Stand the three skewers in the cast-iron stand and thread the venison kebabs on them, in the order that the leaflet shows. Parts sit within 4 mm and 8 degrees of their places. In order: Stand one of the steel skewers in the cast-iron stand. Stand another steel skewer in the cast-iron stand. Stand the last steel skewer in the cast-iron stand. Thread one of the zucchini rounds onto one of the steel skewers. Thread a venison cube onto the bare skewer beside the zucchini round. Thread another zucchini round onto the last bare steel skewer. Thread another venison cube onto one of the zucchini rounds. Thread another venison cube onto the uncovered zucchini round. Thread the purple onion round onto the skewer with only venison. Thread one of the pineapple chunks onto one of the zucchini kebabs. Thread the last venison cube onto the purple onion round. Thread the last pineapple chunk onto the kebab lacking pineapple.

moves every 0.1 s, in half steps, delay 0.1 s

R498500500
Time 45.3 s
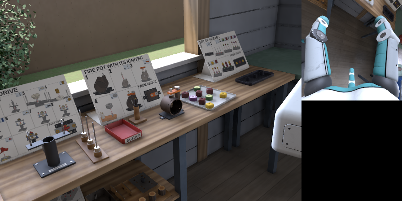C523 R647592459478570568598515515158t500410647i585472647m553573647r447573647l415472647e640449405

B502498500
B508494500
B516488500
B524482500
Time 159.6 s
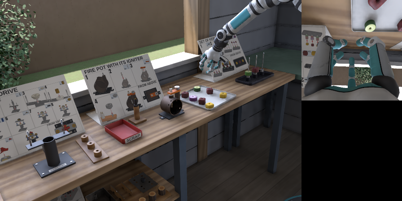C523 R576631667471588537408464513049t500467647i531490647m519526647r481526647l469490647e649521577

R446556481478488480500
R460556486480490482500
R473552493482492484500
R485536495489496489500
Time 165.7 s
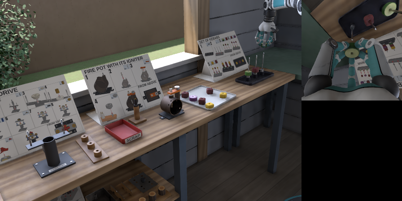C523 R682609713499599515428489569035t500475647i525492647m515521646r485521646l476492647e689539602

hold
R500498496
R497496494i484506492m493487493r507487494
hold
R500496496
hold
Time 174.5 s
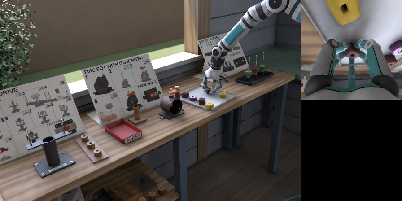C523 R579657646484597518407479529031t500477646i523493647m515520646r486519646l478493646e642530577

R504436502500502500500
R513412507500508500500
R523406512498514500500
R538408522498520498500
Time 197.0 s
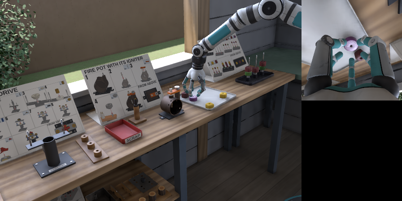C523 R551652625488599510435485574053t500466646i533490647m520528647r480528646l467489646e630534567

hold
hold
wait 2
R502498502
R504498504
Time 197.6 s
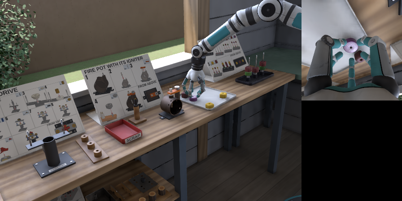C523 R551652625488599509435485575053t500466646i533490647m520528647r480528646l467489646e629536568

hold
hold
hold
R502508500
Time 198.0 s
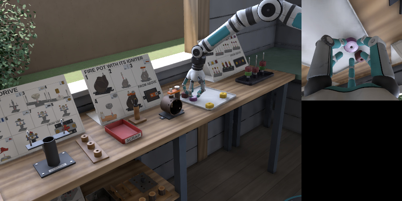C523 R551652625488599509435485575053t500466646i533490647m520528647r480528646l467489646e629536568

R500516500
R500520500
R502518498
R504514498
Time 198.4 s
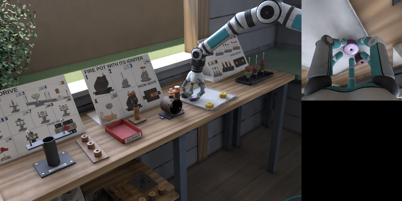C523 R551656625488599509435485575053t500466646i533490647m520528647r480528646l467489646e628538568

R504510500
hold
hold
R502498500t500501500i498500500m499499500
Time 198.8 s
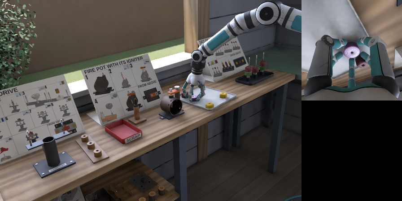C523 R551658625488599509435485575053t500466646i533490647m520528647r480528646l467489646e628540569

Rt500505500i495501500m497496500r502497500l504501500
R502500500t500508500i492503500m495493500r505494500l507503500
Rt500510500i490504500m494491500r506492500l510504500
Rt500511500i489504500m493490500r507491500l510504500
Rt500502499i497501498m498497498r501498499l502500499
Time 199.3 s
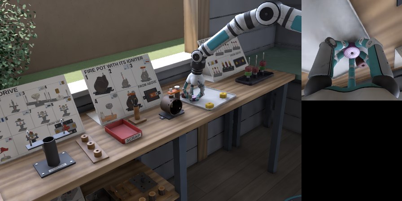C523 R551658625487599509435485575042t500472647i527491648m517524648r483524647l472491647e628540569

Rt500505496i491503494m494492494r505493495l507502495
Rt500509494i486505491m491486491r508488492l513504492
Rt500511495i485505492m490486492r509488493l515505493
Rm491487493l514505494
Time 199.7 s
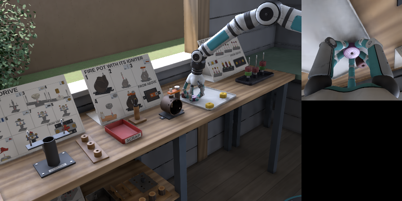C523 R551658625488599509435485575040t500473646i526491646m516523647r483523646l472491646e628540569

hold
hold
R504468502m492486493l514504494
R506438503
R519410510500502500500
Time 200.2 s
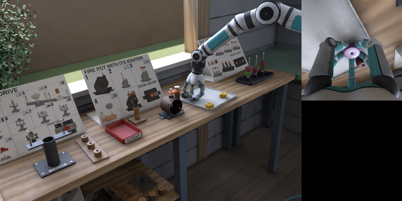C523 R551656625488599509435485575039t500473646i526491646m516523646r483523646l473491646e628538568

R534400521500506500500
R556404535500510500500
R573418545500514500500
R584430554498516498500
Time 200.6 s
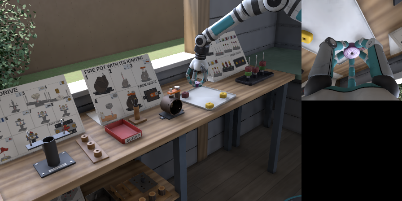C523 R558636630488599510438484577039t500473646i526491646m516523646r484523646l473491646e636525567

R588440557498516498500
R592450559500518498500
R594454559500518498500
R595460561500518500500
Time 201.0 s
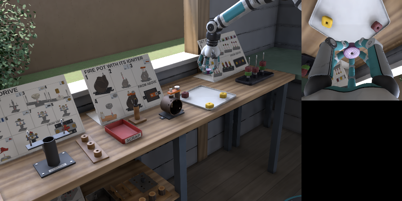C523 R577623642489599511449485585039t500473646i526491646m516523646r484523646l473491646e647515569

R597464561500520500500
R599466562500520498500
R599468562500520498500
R597472563500520500500
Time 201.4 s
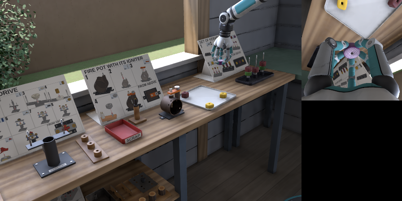C523 R599615656491599512462486591039t500473646i526491646m516523646r484523646l473491646e657510572

R599474562500520500500
R599476562500520498500
R599478562500520498500
R599482562500520498500
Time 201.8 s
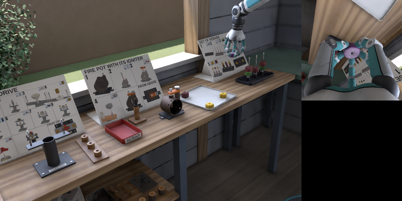C523 R620609670493599512476486596039t500473646i526491646m516523646r484523646l473491646e666509577

R599484562500520500500
R599484562500518500500
R601488562500518498500
R599492562500518498500
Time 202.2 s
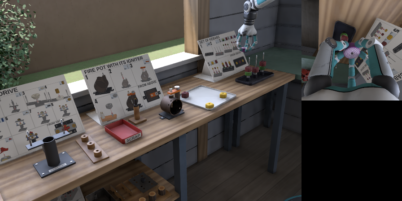C523 R642606684495599513491487599039t500473646i526491646m516523646r484523646l473491646e675513584

R594496559500518500500
R577502548500514500500
R558506534502510500500
R530502515
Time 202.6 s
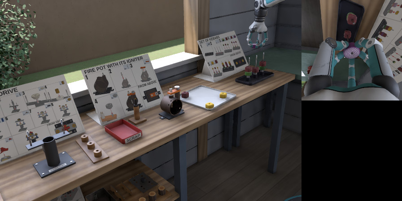C523 R663605698497599512503488599039t500473646i526491646m516523646r484523646l473491646e682521592

R508498501
hold
hold
hold
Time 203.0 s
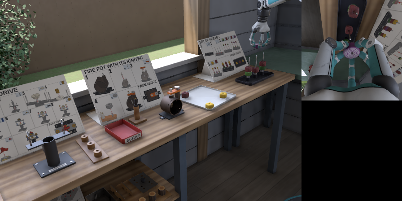C523 R666606700497599513505487599039t500473646i526491646m516523646r484523646l473491646e683523593

hold
R499496494
hold
hold
Rt500510495i487506494m492486493r507489494
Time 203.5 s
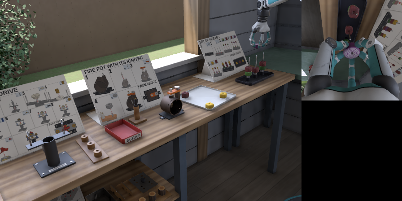C523 R666606700497599513505487599039t500473646i526491646m516523646r484522646l473491646e683522593

hold
R500500496
R500524496
R500548496
R500548498
R500532498
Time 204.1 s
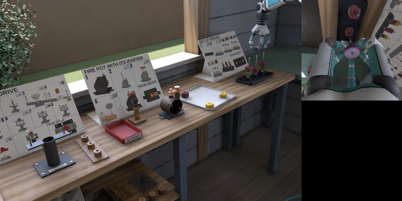C523 R666612699497599513505487599039t500473646i526492646m516523646r483522646l473491646e683524594

R500520496
R500514496
R500512498
R500516498
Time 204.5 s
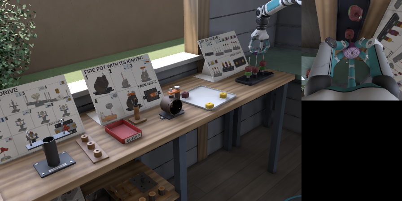C523 R666618699497599513505487599039t500473646i526492646m516523646r483522646l473491646e683526595

R502534496
R502556496
R500566498
R500564498
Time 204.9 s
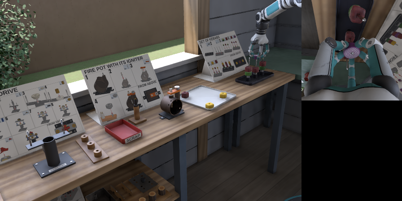C523 R666627699497599513505487599039t500473646i526492646m516523646r483522646l473491646e683529597

R500548496
R502530496t500508496i489504495m494489494r506491495l511503495
R502514496t500503498i496502498m498496498r502497498l504501498
R502508498t500499500i501500500m500501500r500501500l499500500
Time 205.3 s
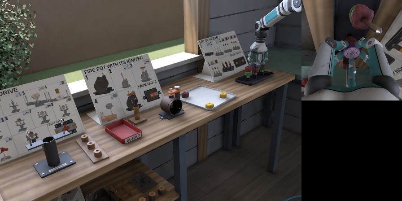C523 R666638699497599513505487599039t500473646i526491646m516523646r483522646l473491646e682534599

hold
Rm500501500r500501500
Rt500499500i501500500m501500500r499500500l499500500
Rt500498500i502499500m502502500r498501500l498499500
Rt500494500i506498500m503504500r497504500l495498500
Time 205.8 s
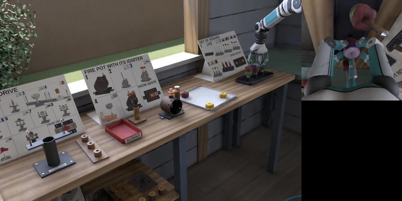C523 R666639700497599513505487599044t500471646i528491647m517525647r482525646l471490646e682535599

hold
R500498496m502502500
R500484496t500501500i500501500m500499500r500500501l501501501
R500452498t500501500i499501500
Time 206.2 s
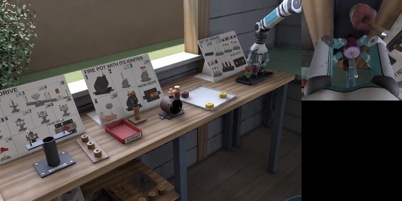C523 R666639699497599513505487599053t500465646i533489647m520528647r479528646l466489646e682535599

R500422498
R500402496l501500500
R491408487504498502500
R475438470516496502500
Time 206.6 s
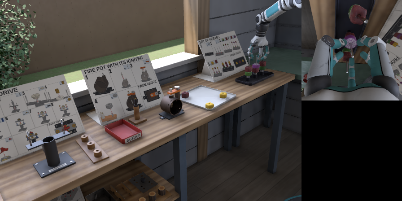C523 R666625699497599513505487599051t500466646i532490647m520527647r480527647l468490647e683528596

R461466456526494503500
R452482445531490507500
R445494437535488509500
R439502430535488509500
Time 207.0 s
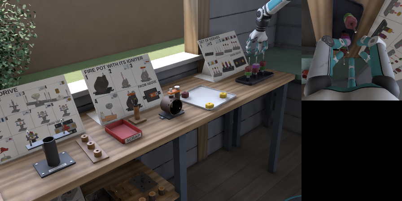C523 R658616692493595530501470595051t500466646i532490647m520527647r480527647l468490647e681511583

R434508424531486507500
R430512423521484506500
R428514423500484502500
R426514423488484497500
